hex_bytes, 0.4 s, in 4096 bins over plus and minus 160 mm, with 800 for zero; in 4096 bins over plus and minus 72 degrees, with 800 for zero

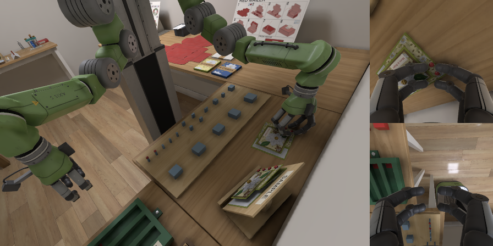R -367 401 242, 2 100 3, -71 0 70, 22, tips 18 -19 131, 18 19 130, -18 19 131, -18 -19 130. L 278 505 435, -13 99 -11, 98 14 13, 12, tips 19 14 131, 18 -14 131, -18 -14 131, -18 14 131. Base. Camera 1312, -12 67 73, 98 18 0

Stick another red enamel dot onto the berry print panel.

800800800800800800D3B8008008008008008008008008008008008008017B280A800800800E74800800800800800800800800800800800800800800800
